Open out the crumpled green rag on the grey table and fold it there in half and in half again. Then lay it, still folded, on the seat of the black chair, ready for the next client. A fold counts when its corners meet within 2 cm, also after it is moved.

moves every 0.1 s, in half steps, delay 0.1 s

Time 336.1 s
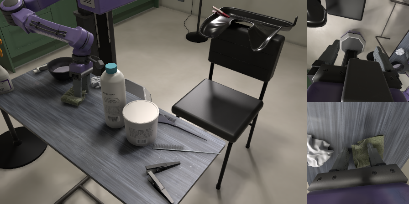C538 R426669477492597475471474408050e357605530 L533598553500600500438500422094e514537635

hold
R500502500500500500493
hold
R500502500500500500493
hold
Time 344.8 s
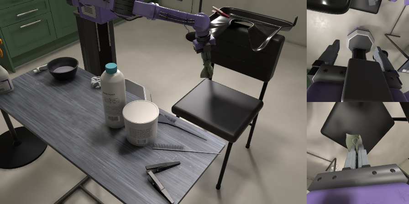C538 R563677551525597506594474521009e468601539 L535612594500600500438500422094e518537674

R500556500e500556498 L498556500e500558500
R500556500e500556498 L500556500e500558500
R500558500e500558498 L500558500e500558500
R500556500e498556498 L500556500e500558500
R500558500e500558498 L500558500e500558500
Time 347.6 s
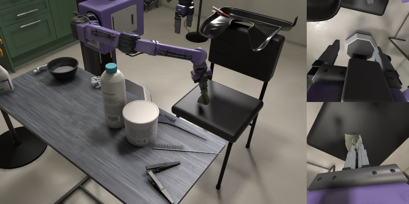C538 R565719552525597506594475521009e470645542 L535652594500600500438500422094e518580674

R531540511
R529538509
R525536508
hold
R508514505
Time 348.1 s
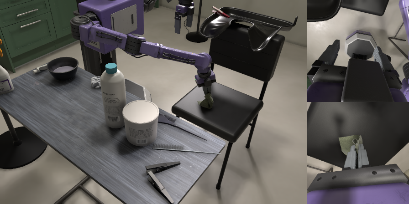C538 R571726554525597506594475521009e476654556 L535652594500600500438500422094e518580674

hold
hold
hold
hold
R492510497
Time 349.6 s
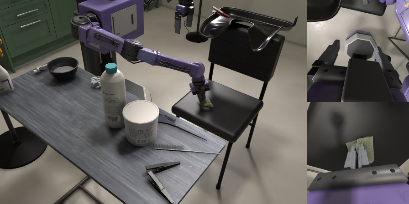C538 R565739554525597506595474517009e472657548 L535652594500600500438500422094e518580674

R498504500
hold
hold
R492486499500500500525
R484470497
R472444494
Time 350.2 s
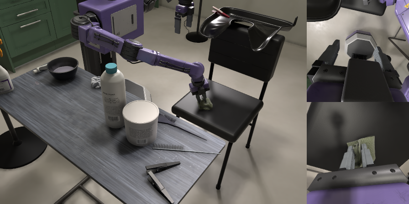C538 R564738553525597506595474517034e471657547 L535652594500600500438500422094e518580674

R462424495500500504500
R462406499497500510500
R469402505496500518500
R479412508496500520500
R487430509496500518500
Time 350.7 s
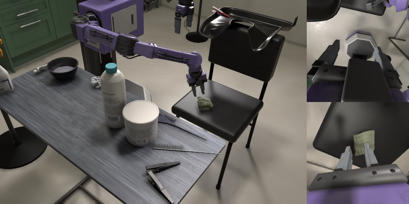C538 R558723553521598504596479517034e467645538 L535652594500600500438500422094e518580674

R492456505
R496476504499500508500
hold
hold
R500500500
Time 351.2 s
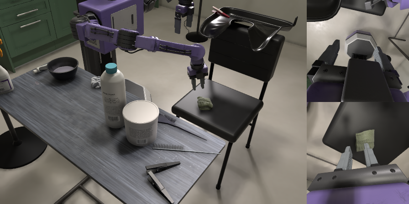C538 R557716554514599503597486518034e469640540 L535652594500600500438500422094e518580674

hold
R502504500500500500472
R510520503
R522540506500500502500
R531562509500500504500
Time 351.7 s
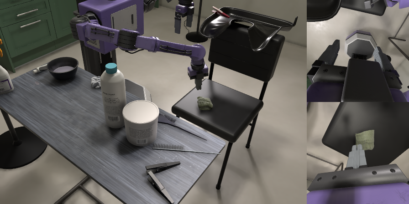C538 R558717554514599503597486518002e469640541 L535652594500600500438500422094e518580674

R539576509497500506500
R533578509
R519572508
R504562504
R492554499500500500500
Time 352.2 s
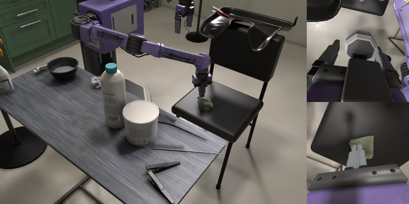C538 R563731556510599502598489518002e476654557 L535652594500600500438500422094e518580674

R486548497
R486544497
R490536497
R494524499
hold
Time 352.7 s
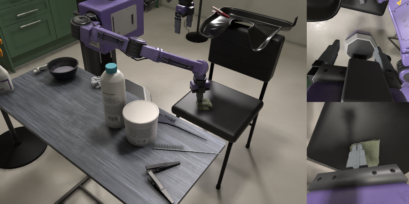C538 R561740555510599502598489518002e476659558 L535652594500600500438500422094e518580674

L500500500
hold
hold
R496492500
R494476499
R494460499
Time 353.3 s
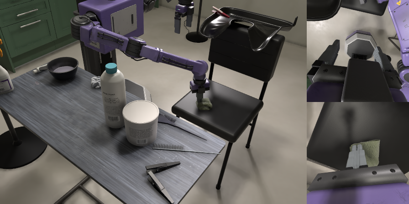C538 R561739555511599502598489518002e475659558 L535652594500600500438500422094e518580674

R496454500
R496462498
R498478500
hold
hold
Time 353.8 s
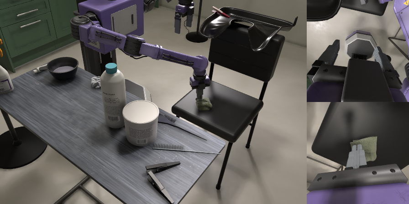C538 R560733555510599502598489518002e474654552 L535652594500600500438500422094e518580674

hold
R481490510500500500540
R460484523500500500540
R432480546500498496540
R414484569503496494540
R404494590503492490540e452444426
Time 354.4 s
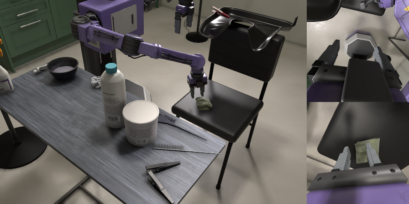C538 R556731558511599502598489518043e472649545 L535652594500600500438500422094e518580674

R405504602505492486523e461456444
R417510595505492486500
R435512577505494490500
R458508548505496494500
hold
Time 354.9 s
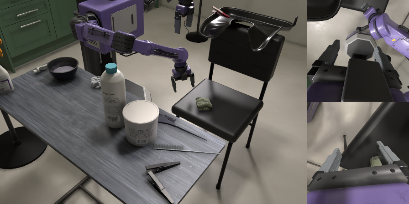C538 R539731575519598504596481522094e464640534 L535652594500600500438500422094e518580674

hold
hold
R500500502
hold
R502500498500498498460
R516500479501500494460
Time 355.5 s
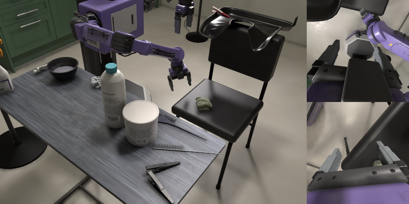C538 R537732578520598506595479523094e464640533 L535652594500600500438500422094e518580674

R532500457501500490460
R553500426504502482476
R571500402504502476500
R580500389506502472500
R580500389504502472500
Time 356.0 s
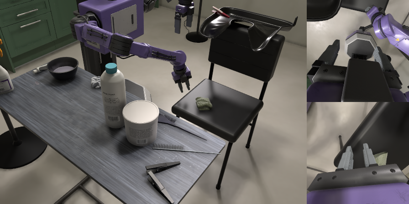C538 R543732569527596507593472522030e461642530 L535652594500600500438500422094e518580674

R566510409504502476500
R550522434
R536534461501502490500
R524542480
R517544489
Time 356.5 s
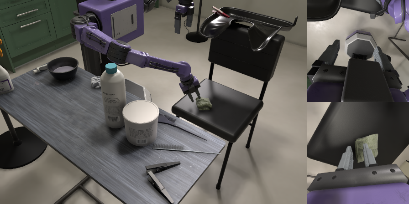C538 R556734553540591510589459520030e459650529 L535652594500600500438500422094e518580674

R514542495
R510530497
hold
hold
hold
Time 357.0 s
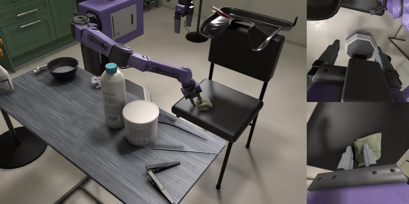C538 R558740551541591509588458520030e461655531 L535651594500600500438500422094e518580674

hold
hold
R504514500500500498493
hold
hold
R502512500500500500493
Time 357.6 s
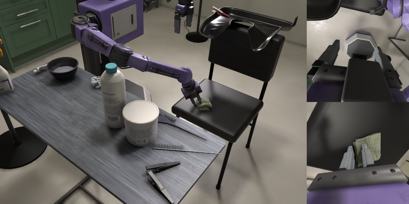C538 R558740551541591509588458520023e461655531 L535652594500600500438500422094e518580674

hold
R500508500500500500494
hold
R498508500500500500496
hold
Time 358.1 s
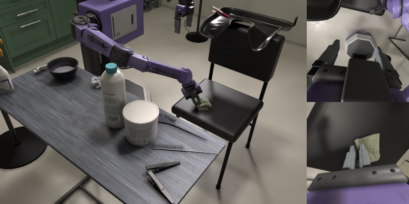C538 R559740551542590510588457520010e461656531 L535652594500600500438500422094e518580674

R498510500500500502497
hold
hold
hold
R498510500500500502497
R498510500500500502504
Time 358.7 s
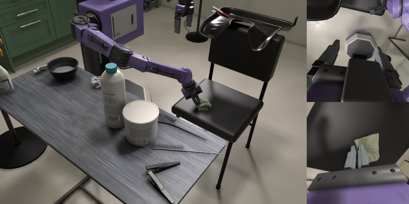C538 R559740551542590510588457520007e461656531 L535652594500600500438500422094e518580674

R496510500500500502504
hold
hold
R496510500500502504500
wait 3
R500494502499500508500
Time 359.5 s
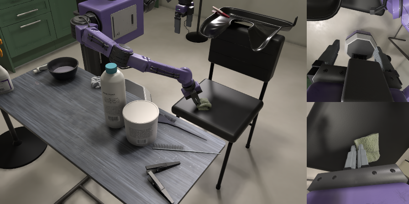C538 R559740551543590509588456520007e461656531 L535652594500600500438500422094e518580674

R506476503497500512500
R516462503497500516500
R526452506497500516500
R533450509496500518500
R539456509496500518500
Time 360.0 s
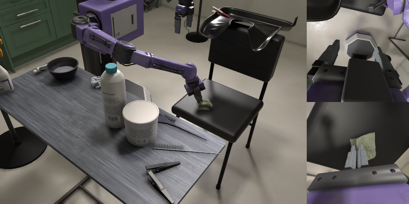C538 R562734552534594508591465520006e466652536 L535652594500600500438500422094e518580674

R545464510495500516500
R545472512497500514500
R533482511497500510500
hold
hold
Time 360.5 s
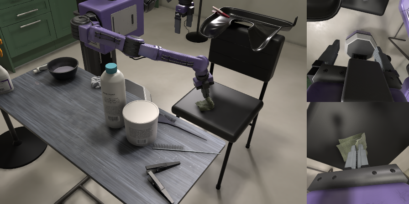C538 R569729554526596506594474521006e474654550 L535652594500600500438500422094e518580674

hold
hold
hold
R489506493500496498500
R477514486499492494500
R466522481499490492500
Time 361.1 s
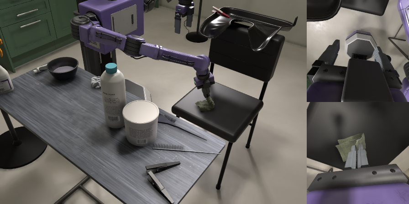C538 R569729554525597506594474521006e474654552 L535652594500600500438500422094e518580674

R461528483499490490500
R465532485501490488500
R471536487501490488500
R479538490
R484536495
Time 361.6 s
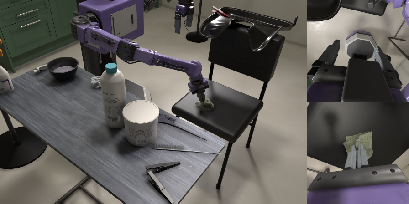C538 R563734550532595507591468528006e467653539 L535652594500600500438500422094e518580674

R492528497
hold
hold
hold
hold
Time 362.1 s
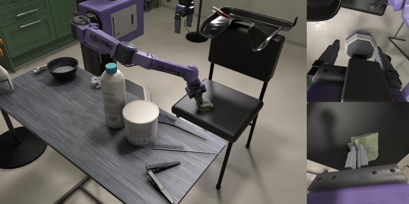C538 R561739550533594508589466529006e466656537 L535652594500600500438500422094e518580674

hold
R498500500497500510500
R496500500494500522500
R496498500491500529500
R496498502493500532500
R496496504494500524500
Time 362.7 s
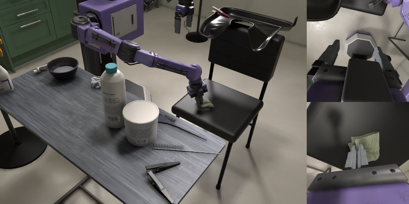C538 R561739549524597505592476530006e469656542 L535652594500600500438500422094e518580674

hold
R498498502
hold
hold
hold
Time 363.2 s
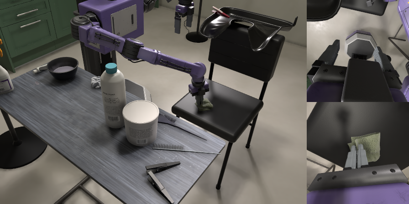C538 R561739550516599503594484530006e473657549 L535652594500600500438500422094e518580674

R496478500500500502518
R490452501
R478416504
R465394511
R461394513
R465412513
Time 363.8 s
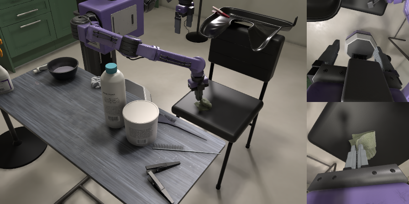C538 R558729550515599503594484530014e470648542 L535652594500600500438500422094e518580674

R477442510
hold
hold
hold
hold
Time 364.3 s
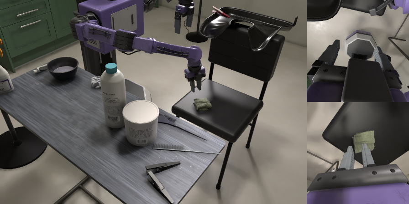C538 R554717552515599503594485530024e466639536 L535652594500600500438500422094e518580674

hold
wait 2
R492520495500502502482
R485544491499504508500
R473574484499506514500
R468594481496506518500
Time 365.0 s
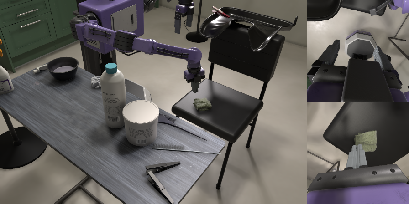C538 R552721551513599503595487529002e466640536 L535652594500600500438500422094e518580674

R471592483497506516500
R479582486497504512500
R489566493
R496556496
R504544500
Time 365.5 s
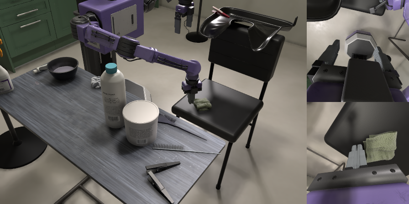C538 R548737548504600501596496526002e468649539 L535652594500600500438500422094e518580674

R510534505
R515520507
R519510510500500500500
R521502512
R521500512
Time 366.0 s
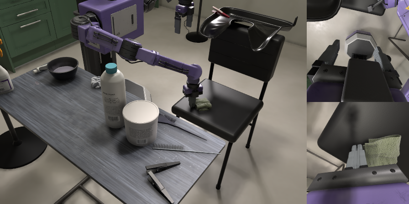C538 R550742549504600501596496526002e470655544 L535652594500600500438500422094e518580674

R515498507
R510500505
hold
hold
hold
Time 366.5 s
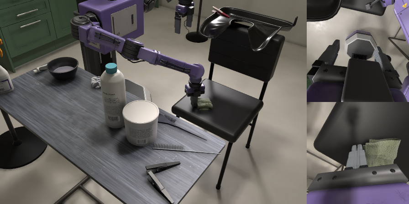C538 R553742551504600501596496526002e472657549 L535652594500600500438500422094e518580674

hold
R498484500500500498500
R496468500503502492500
R500454498506506478500
R506448501509510465500
R512448503514514455500
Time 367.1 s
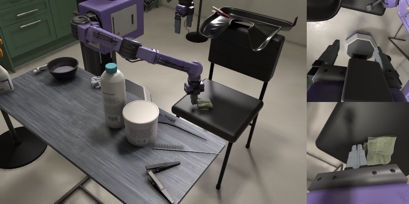C538 R553738550510599502596490525002e470653544 L535652594500600500438500422094e518580674

R514450505514514455500
R510462505511510465500
hold
hold
hold
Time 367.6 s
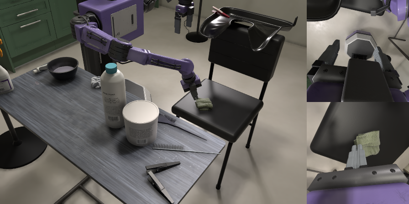C538 R555730551533594507593466517002e461647530 L535652594500600500438500422094e518580674

hold
hold
R513508509499500512500
R526518520496500524500
R532526527496500528500
R528532527494500524500
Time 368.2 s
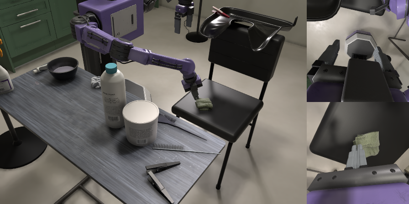C538 R556731552530595507594470516002e463648533 L535652594500600500438500422094e518580674

R519536518
R513538509497500508500
R512532505
R514524505
R516514503
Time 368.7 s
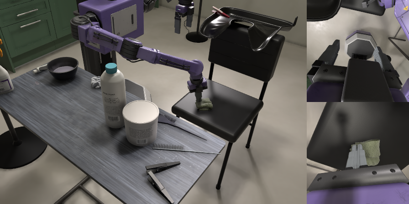C538 R560738555519598504597481517002e471655546 L535652594500600500438500422094e518580674

R518508504
hold
hold
hold
hold
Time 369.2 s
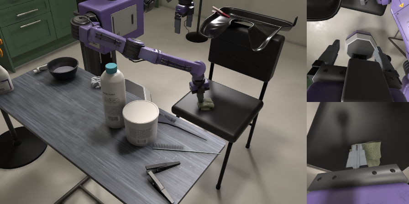C538 R563740556519598504597481517002e474658552 L535652594500600500438500422094e518580674

hold
R498486498
R495470492500500498500
R491462483503500486500
R490464477506500474500
R491474483506500476500
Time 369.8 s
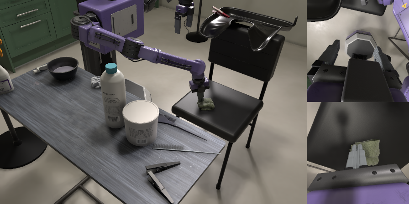C538 R563737555520598504596479517002e472655548 L535652594500600500438500422094e518580674

hold
R498492498
hold
hold
hold
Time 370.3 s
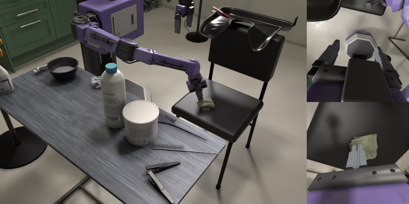C538 R562733553530595507594469516002e467652538 L535652594500600500438500422094e518580674

R497508492503500486528
R495518486506500476500e465502459
R493526485506500476500e467510461
R495530490
R496534496
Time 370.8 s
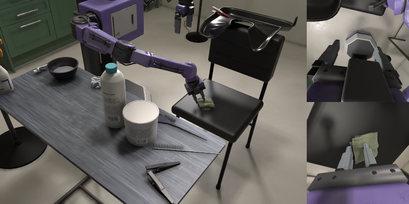C538 R561735551539592508591461516030e464652534 L535652594500600500438500422094e518580674

R498532500500500496500
R498524500
hold
R500510500
hold
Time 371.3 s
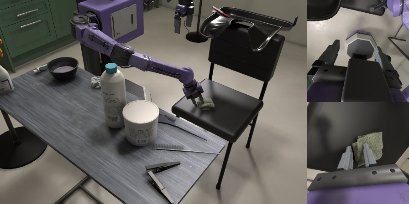C538 R561740551542590509589457515030e462655533 L535652594500600500438500422094e518580674

hold
hold
R500510500500500500493
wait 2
R502506500502500500493
hold
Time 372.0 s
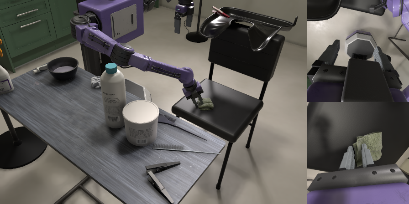C538 R560740551542590509589457515023e462655533 L535652594500600500438500422094e518580674

R500504500500500500493
hold
R500504500500500500496
hold
hold
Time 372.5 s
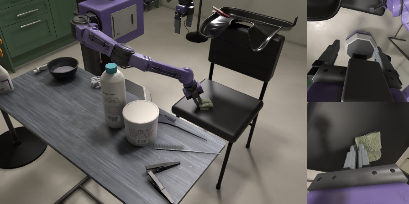C538 R561740551542590509589457515010e462655533 L535652594500600500438500422094e518580674

R500506500500500502497
R498506500500500502497
R498506500500500502497
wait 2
R504490500500500504500
R510474503499500508500
R522464504499500510500
R532458507497500512497
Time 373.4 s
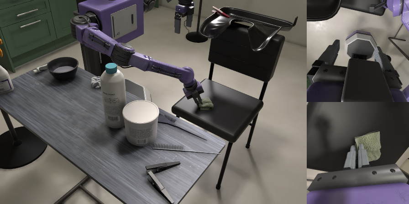C538 R561739551541591509589458515009e463655533 L535652594500600500438500422094e518580674

R537460509497500512500
R537466509497500510500
R528478506
R516488503
hold
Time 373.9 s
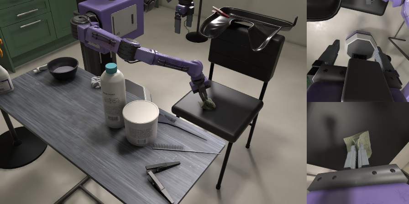C538 R568732552535594507592465516009e469653542 L535652594500600500438500422094e518580674

hold
hold
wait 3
R498500500
R492504497500498500500
R486510495500498498500
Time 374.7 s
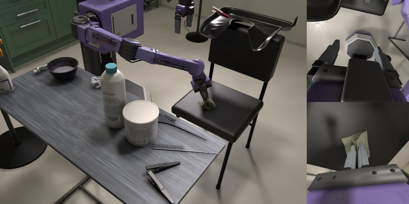C538 R568732552534594507592465516009e470653543 L535652594500600500438500422094e518580674

R481516490500498496500
R477518490500498496500
R475518490500498496500
R477516492500498496500
R482512494
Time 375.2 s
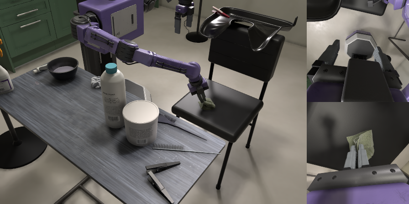C538 R564735550536593508591463517009e467653538 L535652594500600500438500422094e518580674

hold
hold
hold
hold
R500498500500500500526
R500496500
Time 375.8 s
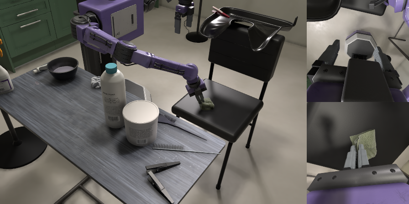C538 R563736550537592508591462518009e465653536 L535652594500600500438500422094e518580674

R500494500
R500490498
R496474498
R490456497500500502500
R474434498497500512500
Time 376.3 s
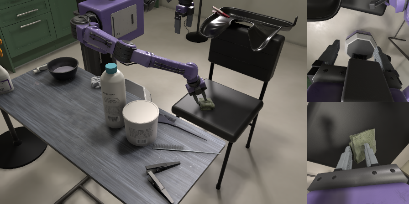C538 R562734550537593508591462518035e465652535 L535652594500600500438500422094e518580674

R458422500496500522500
R452422502494500528500
R454434502494500528500
R468456503496500520500
hold
